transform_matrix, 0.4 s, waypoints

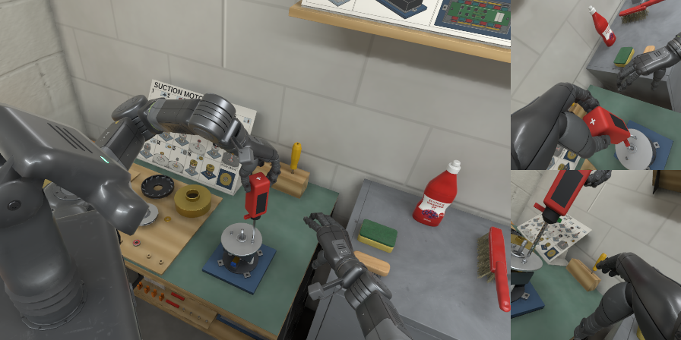R 515 162 152, 5 65 -76, 17 74 64, 96, tips 15 -12 123, 21 106 124, 4 106 125, -13 107 122, -28 104 102. L 393 251 320, 2 0 -100, -100 -7 -2, 36, tips 16 -18 124, 23 -69 125, 8 -69 125, -10 -43 55, -22 -42 50. Base. Camera 94 -280 868, 36 67 -64, 90 -42 7
right matrix: -0.984 0.174 0.050 0.515 0.164 0.745 0.647 0.162 0.075 0.644 -0.761 0.152; gripper: 0.096; thumb: 0.015 -0.012 0.123; index: 0.021 0.106 0.124; middle: 0.004 0.106 0.125; ring: -0.013 0.107 0.122; little: -0.028 0.104 0.102
left matrix: 0.070 -0.997 0.019 0.393 -0.998 -0.070 0.003 0.251 -0.001 -0.019 -1.000 0.320; gripper: 0.036; thumb: 0.016 -0.018 0.124; index: 0.023 -0.069 0.125; middle: 0.008 -0.069 0.125; ring: -0.010 -0.043 0.055; little: -0.022 -0.042 0.050
base: 0.000 0.000 0.000

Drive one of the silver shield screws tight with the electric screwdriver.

right matrix: -0.984 0.174 0.050 0.516 0.164 0.745 0.647 0.163 0.075 0.644 -0.761 0.152
left matrix: 0.070 -0.997 0.017 0.394 -0.997 -0.071 -0.009 0.252 0.010 -0.017 -1.000 0.315; gripper: 0.021; thumb: 0.021 -0.061 0.108; index: 0.022 -0.049 0.118; middle: 0.005 -0.049 0.117
